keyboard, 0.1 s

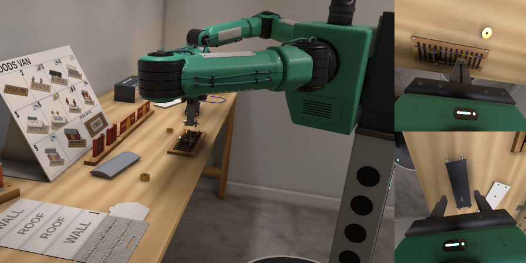R 21 383 1633, 1 100 0, -100 1 4, 68. L 12 399 1286, 0 100 0, 19 0 98, 3. Base. Camera 463, 3 32 95, 100 -8 0

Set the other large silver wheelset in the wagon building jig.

L> f4 w2 x3
